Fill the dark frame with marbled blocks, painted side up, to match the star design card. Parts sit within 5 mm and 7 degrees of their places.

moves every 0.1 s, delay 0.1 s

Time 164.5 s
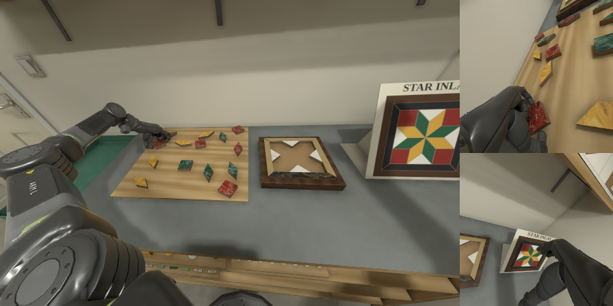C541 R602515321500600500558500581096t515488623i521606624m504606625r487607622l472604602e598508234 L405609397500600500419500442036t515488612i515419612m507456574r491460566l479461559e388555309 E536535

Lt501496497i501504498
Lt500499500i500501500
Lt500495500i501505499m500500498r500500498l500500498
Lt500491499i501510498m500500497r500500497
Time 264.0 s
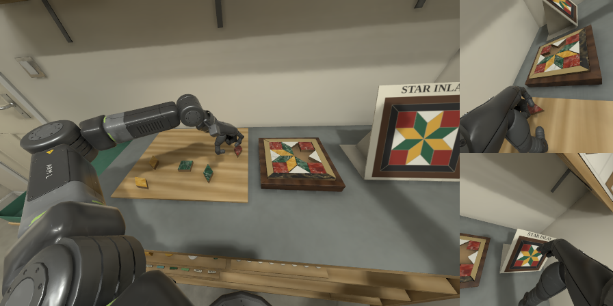C541 R601516321500600500558500581096t515488623i521606624m504606625r487607622l472604602e598509234 L489595363501600500416501445027t516483607i516424608m507457574r490460566l478461559e396549318 E536535

L445498485e468529459
L446499485499501501500e474533459
L446500485e477532458
L446500486e482531458
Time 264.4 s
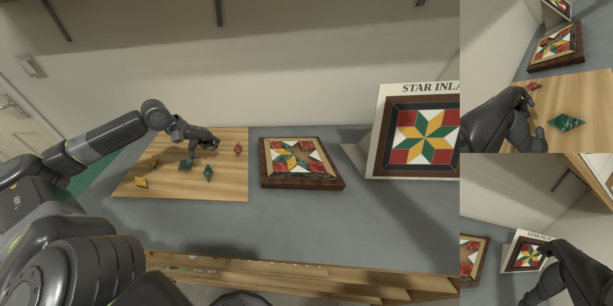C541 R601515321500600500558500581096t515488623i521606624m504606625r487607622l472604602e597508234 L466594357500600500416500446027t516483607i516424608m507457574r490460566l478461559e383560301 E536535

L445502485e484527456
L446502486500501500500e489525459
L445505486e493522462
L445506486e495521462
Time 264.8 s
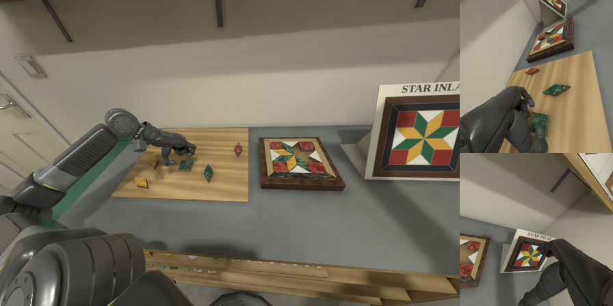C541 R602515321500600500558500581096t515488623i521606624m504606625r487607622l472604602e598509235 L445595352501600501415501447027t516483607i516424608m507457574r490460566l478461559e377572284 E536535

L446506487e497516466
L446508487e499515469
L450509488499501501500
L456508490
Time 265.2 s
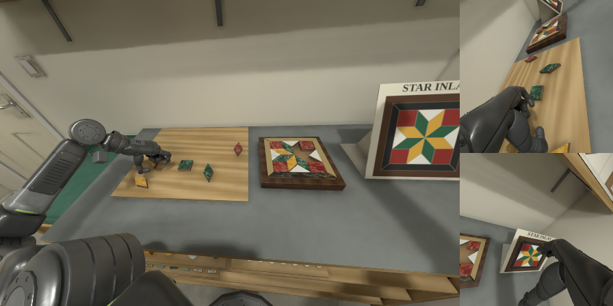C541 R601515321500600500558500581096t515488623i521606624m504606625r487607622l472604602e597508235 L422598346501600500415501447027t516483607i516424608m507457574r490460566l478461559e375579269 E536535

L466508492
L477505495
L488502498
L495500499
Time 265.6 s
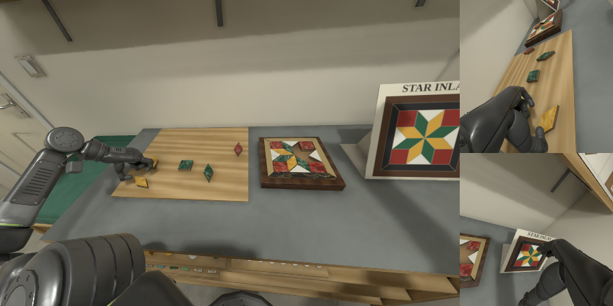C541 R602515321500600500558500581096t515488623i521606624m504606625r487607622l472604602e598508235 L408602343501600500414500448027t516483607i516424608m507457574r490460566l478461559e375582263 E536535

hold
hold
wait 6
L502499500
hold
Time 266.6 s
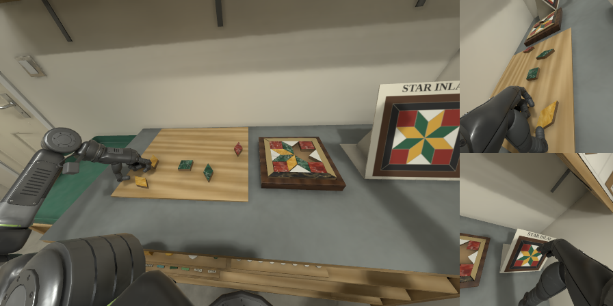C541 R602515321500600500558500581096t515488623i521606624m504606625r487607622l472604602e598508235 L406602343500600500415500448027t516483607i516424608m507457574r490460566l478461559e375581263 E536535

hold
hold
L502502496
L504506494501501500500
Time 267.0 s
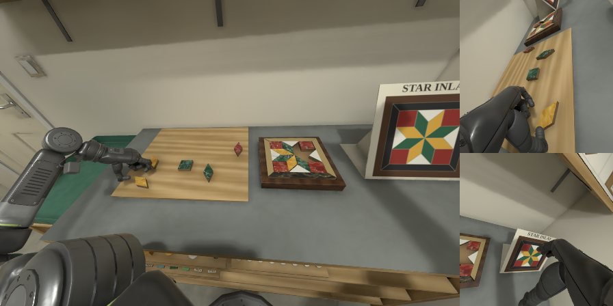C541 R602515321500600500558500581096t515488623i521606624m504606625r487607622l472604602e598508235 L406602343500600500414500448027t516483607i516424608m507457574r490460566l478461559e375581263 E536535

L505511493e503509492
L504513494
L503513496
L501510498
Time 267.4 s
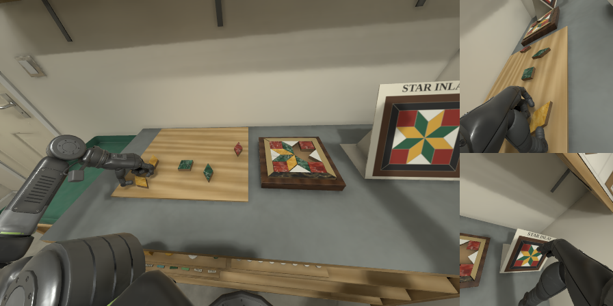C541 R602515321500600500558500581096t515488623i521606624m504606625r487607622l472604602e598508235 L408607341500600501414500449027t516483607i516424608m507457574r490460566l478461559e376584260 E536535

L501505499
hold
hold
Lt500497500i500503500
Lt501494500i501505500
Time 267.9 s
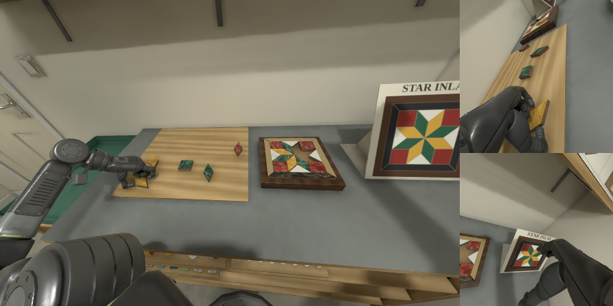C541 R602515321500600500558500581096t515488623i521606624m504606625r487607622l472604602e598508235 L408609340500600501414500449027t516483607i516424608m507457574r490460566l478461559e376585259 E536535

Li501505500
Li501505500
Li501505500
Lt499504499i500501499
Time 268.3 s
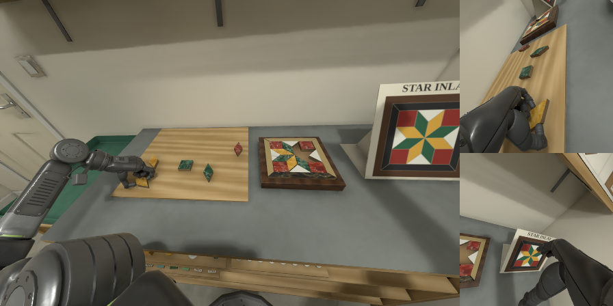C541 R602515321500600500558500581096t515488623i521606624m504606625r487607622l472604602e598508235 L408609340500600501414500449019t517477607i517430608m507457574r490460566l478461559e376585259 E536535

Lt499499498i500504498m500500499r500500499l501500499
Lt500493498i501507497m500500497r500500497l501500497
Lt501490497i502509496
L500492499t501492498m500500497r500500497l501500497
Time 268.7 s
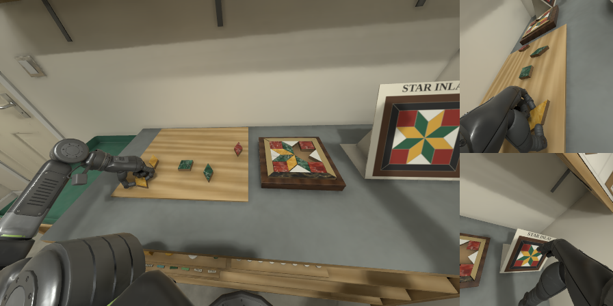C541 R602515321500600500558500581096t515488623i521606624m504606625r487607622l472604602e598508235 L408609340500600501414500449018t517478606i517432607m507456572r490460564l479461557e376585259 E536535

L503485500t501489497i502512496m500500497r500500497
L513479502m500500497l500500498
L525478503m500500497r500500497l500500498e498493515
L539480505m500500497l500500498e499494520
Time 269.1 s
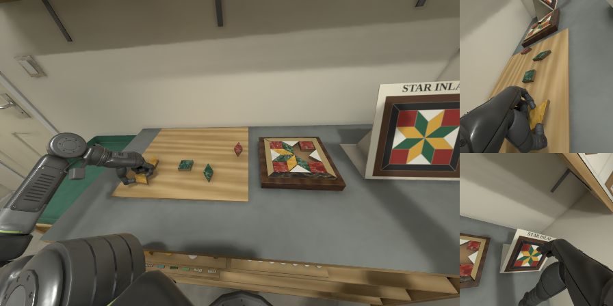C541 R602515321500600500558500581096t515488623i521606624m504606625r487607622l472604602e598508235 L411603341500600501414500449018t517477607i518432608m507456568r490460561l479461555e376583260 E536535

L549484507m500500497r500499497l500499498e499492524
L555486507500499500500e500489529
L556488507m500500497l500499499e500486531
L556489507m500499498r500499499l500499499e502482535
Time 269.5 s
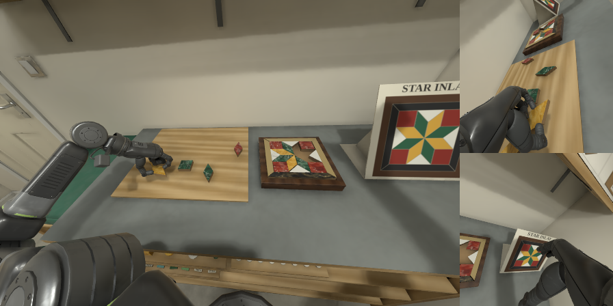C541 R602515321500600500558500581096t515488623i521606624m504606625r487607622l472604602e598508235 L431597344500600500414500448018t517477607i518432608m507456565r490459558l479460552e375579270 E536535

L556491506e504481537
L556492506501499500500e507479539
L556492505m500499499r499499499l500499499e510476541
L556492505501498500500e514471544
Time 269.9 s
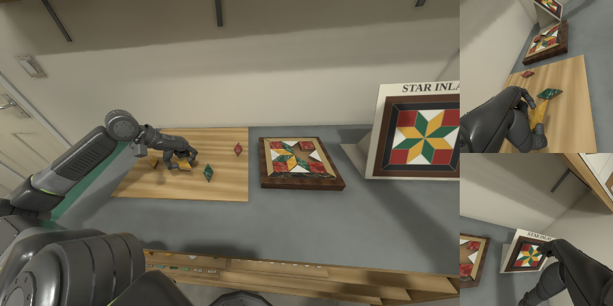C541 R602516321500600500558500581096t515488623i521606624m504606625r487607622l472604602e598509235 L453594347499600500415499448018t517477607i518432608m507455563r490459557l478459551e377572285 E536535

L557494505
L557495505501499501500
L557495505501499501500
L556495504501498501500
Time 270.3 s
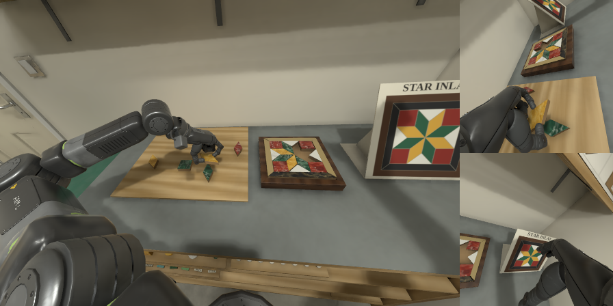C541 R601515321500600500558500581096t515488623i521606624m504606625r487607622l472604602e597508234 L476592349498600501416498446018t517477607i518432608m507455562r490458556l478458551e384558304 E536535

L556496503502498500500
L556497503502498500500e545468537
L556498503502498501500
L556497503502497502500
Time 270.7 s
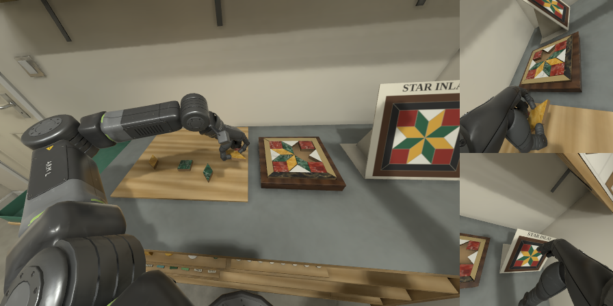C541 R601515321500600500558500581096t515488623i521606624m504606625r487607622l472604602e597508234 L499591351496600502417498444018t517477607i518432608m507455562r490458556l478458551e400545321 E536535

L557499502
L557500503502498501500
L557501502502497502500e561482518
L556502502502497503500
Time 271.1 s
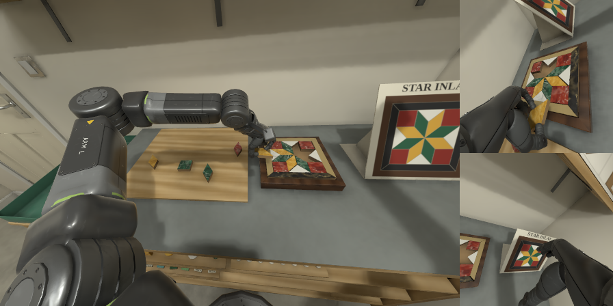C541 R601515321500600500558500581096t515488623i521606624m504606625r487607622l472604602e597508234 L522592353493600504419497441018t517477607i518432608m507455562r490458556l478458551e423536333 E536535

L557503501503497503500
L556505501503498503500
L554506501503498503500
L548507501502498502500e555500497
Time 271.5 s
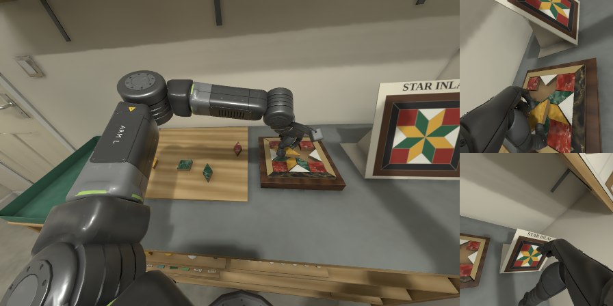C541 R601515321500600500558500581096t515488623i521606624m504606625r487607622l472604602e596508234 L544594353488599506421494438018t517477607i518432608m507455562r490458556l478458551e449531337 E536535

L541507500502498501500
L528505500501499501500
L518503500
L508501501
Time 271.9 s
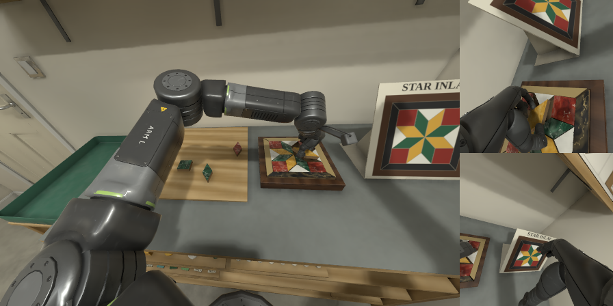C541 R601515320500600500558500581096t515488623i521606624m504606625r487607622l472604602e596508234 L559597354485599507423493437018t517477607i518432608m507455562r490458556l478458551e468532336 E536535

L502499500
hold
hold
hold
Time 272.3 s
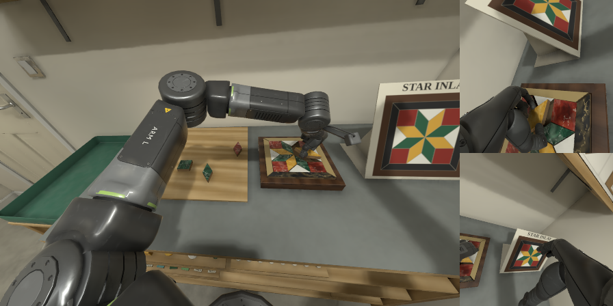C541 R601515320500600500558500581096t515488623i521606624m504606625r487607622l472604602e597508234 L561597354485599507423493437018t517477607i518432608m507455562r490458556l478458551e471533335 E536535

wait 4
L498499499
hold
hold
hold
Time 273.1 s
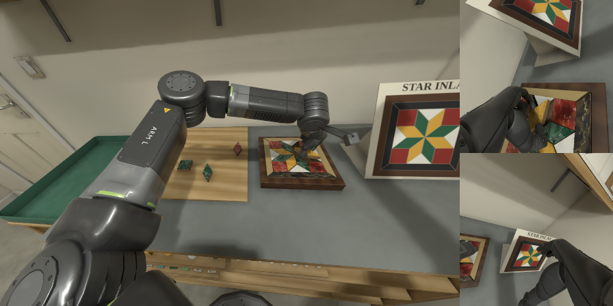C541 R601515320500600500558500581096t515488623i521606624m504606625r487607622l472604602e597508234 L560597354485599507423493437018t517477607i518432608m507455562r490458556l478458551e470533335 E536535

L499503499
L499507499
L501508498
L503505497
L504502497
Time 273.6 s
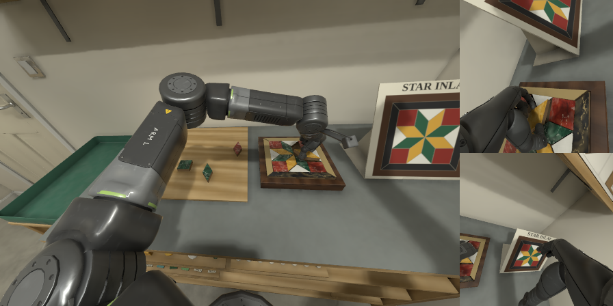C541 R601515320500600500558500581096t515488623i521606624m504606625r487607622l472604602e597508234 L561599354485599507423493437018t517477607i518432608m507455562r490458556l478458551e471534336 E536535

L504501497
L502500498500500499500
L500501499499500498500
L498501500498500497500
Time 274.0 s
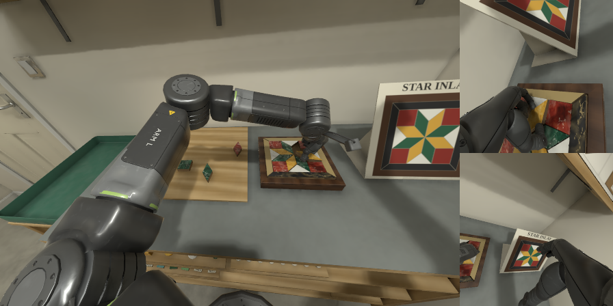C541 R601515320500600500558500581096t515488623i521606624m504606625r487607622l472604602e596508234 L562601353486599507423493437018t517477607i518432608m507455562r490458556l478458551e472535335 E536535

L498501499498500496500
L498501500498500495500
L498502500498500495500
L498502500497500495500
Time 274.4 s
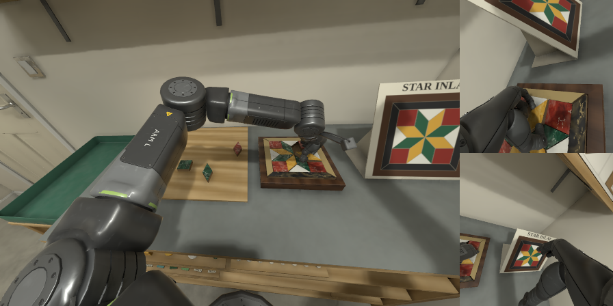C541 R601515320500600500558500581096t515488623i521606624m504606625r487607622l472604602e596508234 L562601353491599504423496437018t517477607i518432608m507455562r490458556l478458551e469536336 E536535

L498501500497500495500
L498501500497500495500
L498501500498500495500t500492497i501509496r500499500
Lt500497499i500503499
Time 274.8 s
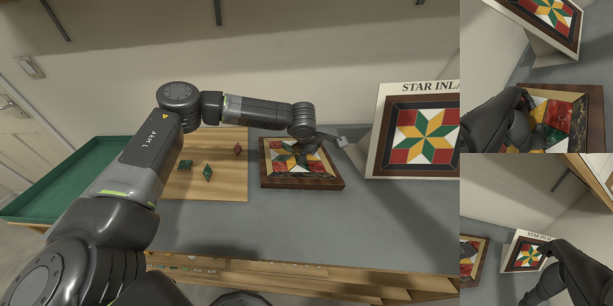C541 R601515320500600500558500581096t515488623i521606624m504606625r487607622l472604602e597508234 L562603353498600500422498437018t517477607i518432608m507455562r490458556l478458551e465538338 E536535

Lt500501500i500499500r500501500
Lt500502500i500499500r500501500
Lt500503500i500498500
Lt500503500i500497500
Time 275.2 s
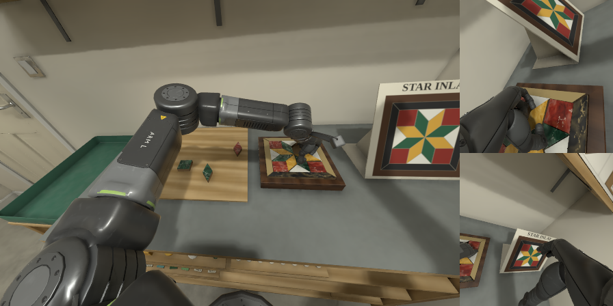C541 R601515320500600500558500581096t515488623i521606624m504606625r487607622l472604602e597508234 L562603353501600499422500437020t517478607i518431608m507455562r490458556l478458551e464539338 E536535

Lt500503500i500497500
Li500497500
hold
Lt499501501i499498501
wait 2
L496494499i500499501e498494499
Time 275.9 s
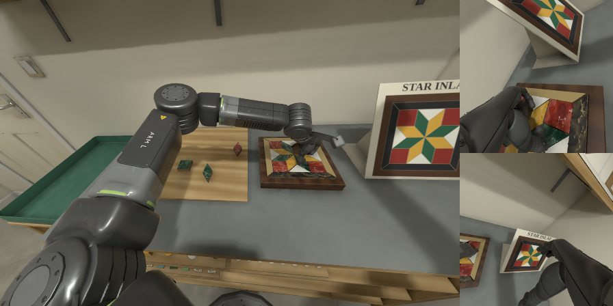C541 R601515321500600500558500581096t515488623i521606624m504606625r487607622l472604602e597508234 L562603353500600499422500437025t517481607i517428608m507455562r490458556l478458551e464539338 E536535

L491489500t499504500i500494500m500501502r500500502l500501501
L477486502500499500500t499503500i499495500m500502507r500500504l500502504
L462489503t500500499i499498499m500502507r500501503l501503504
L450490505m500501507r500501506l501501505
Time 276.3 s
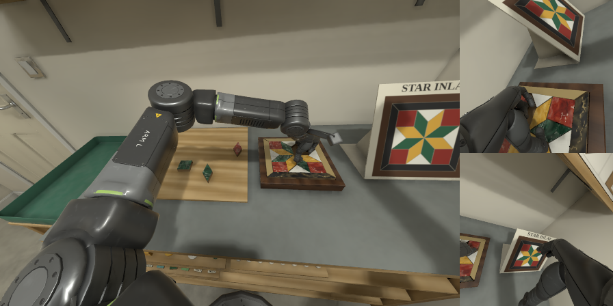C541 R601516321500600500558500581096t515488623i521606624m504606625r487607622l472604602e597508234 L558600354500600499423500437030t516484608i517423608m507456565r490459558l478459552e460537338 E536535

L443492505m500500505e446500498
L441493505500499500500i500501500r500500504l500500503e443501494
L440494505m500499502r500500502e443502491
L441494505500499501500r500500502l500500502
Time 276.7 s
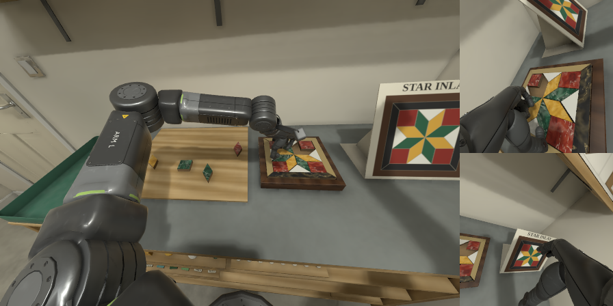C541 R601515321500600500558500581096t515488623i521606624m504606625r487607622l472604602e597508234 L536597356501600500423500436027t516483607i516424608m507457573r490460564l478460557e438537337 E536535

L441495505500499501500
L441495506l501500501
L441495506500499500500
L441496505
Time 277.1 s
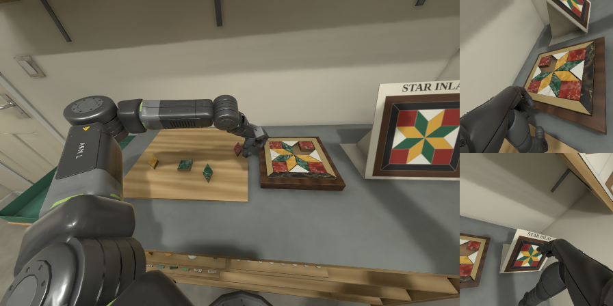C541 R601515321500600500558500581096t515488623i521606624m504606625r487607622l472604602e597508234 L512595359501600500424501435027t516482607i516424608m507456574r490460566l478461559e415541330 E536535

L441496505500498501500
L441496505
L442497505
L442498506500499501500
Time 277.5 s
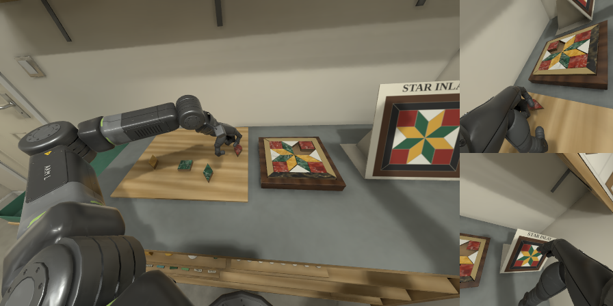C541 R601515321500600500558500581096t515488623i521606624m504606625r487607622l472604602e597508234 L488594361500600500426501433027t516482607i516424608m507456574r490460566l479461559e396549318 E536535

L442499506500498500500
L441500505e477524464
L441501505500498501500e480524466
L442501505500498501500e485523469
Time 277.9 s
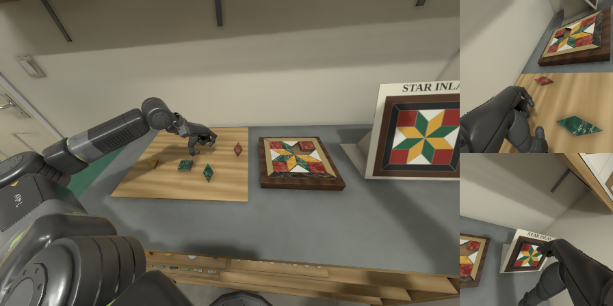C541 R601515321500600500558500581096t515488623i521606624m504606625r487607622l472604602e597508234 L464594364501600500427501432027t516482607i516424608m507456574r490460566l479461559e383559303 E536535

L442502505e488520471
L442504504500498500500e490518472
L441506504e492514475
L441508504500498501500e494512478
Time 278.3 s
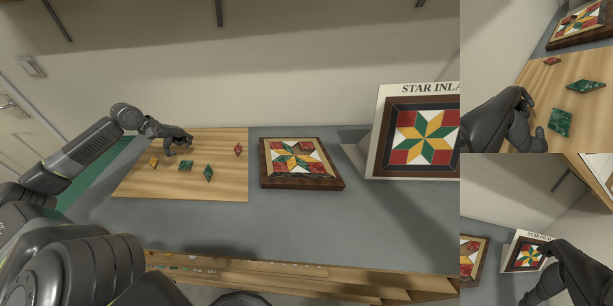C541 R602516321500600500558500581096t515488623i521606624m504606625r487607622l472604602e598508234 L440596367501600501428501430027t516482607i516424608m507456574r490460566l479461559e378568290 E536535

L443509504500498501500e496511482
L449510503e498510487
L456509503500499500500
L469507502500499500500
